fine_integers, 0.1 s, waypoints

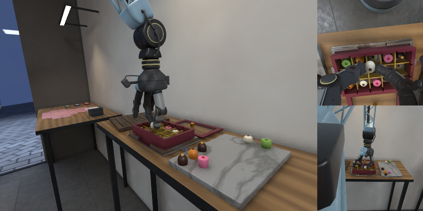R 563 -285 82, 1 3 -100, 26 96 3, 19, tips 0 -22 176, 30 108 169, 0 20 178, -30 111 168. Camera 221 -690 232, 66 73 -18, 73 -68 -6
56270,-28490,8184,4166,31093,473,1868,0,-2213,17627,3034,10846,16907,0,1986,17829,-3034,11123,16800

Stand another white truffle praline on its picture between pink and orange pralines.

56234,-27332,7525,4006,31150,583,413,0,-1786,17464,3034,10862,16930,0,1330,17601,-3034,11629,16402
